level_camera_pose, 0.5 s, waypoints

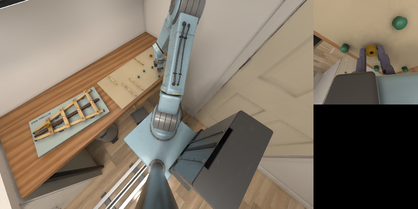R 21 636 613, 0 100 0, -27 0 96, 25. Base. Camera 1545, 0 90 44, 100 0 0
R505659403500600500473500596025 B500500500

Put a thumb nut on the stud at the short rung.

R493644395500600500459500591000
